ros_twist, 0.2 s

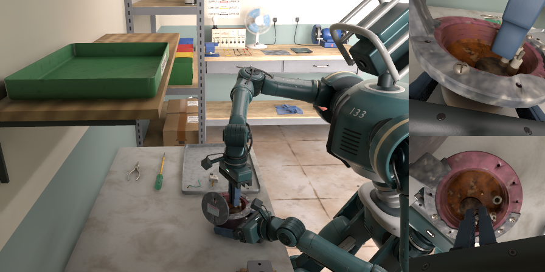R 436 27 96, 0 0 -100, 38 -92 0, 7. L 450 34 26, 70 -65 -29, -68 -74 2, 99. Base. Camera 568 956 703, -4 -92 -39, -100 5 -1

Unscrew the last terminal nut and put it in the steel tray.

right_twist: {linear: {x: 0.000, y: 0.000, z: 0.000}, angular: {x: 0.00, y: 0.00, z: 0.00}}
right_gripper: {position: 0.000}
left_twist: {linear: {x: 0.000, y: 0.000, z: 0.000}, angular: {x: 0.00, y: 0.00, z: 0.00}}
left_gripper: {position: 0.089}
cmd_vel: {linear: {x: 0.000, y: 0.000}, angular: {z: 0.00}}
